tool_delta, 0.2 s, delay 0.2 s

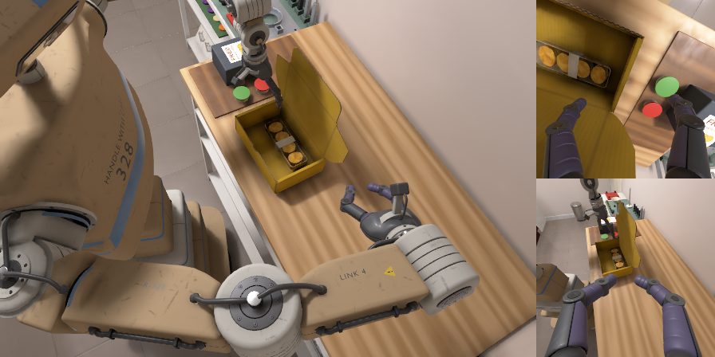R 212 594 274, -14 57 81, 99 2 16, 25, tips 0 -21 146, 0 21 147. L 27 810 676, 13 99 5, -78 7 62, 122, tips 0 72 146, 0 -67 147. Base. Camera 936, 5 90 44, 100 -6 0

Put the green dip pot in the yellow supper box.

R500500501500500500501t500500499i500500500 L482579507498507467469t500486500i500519500 B500500500
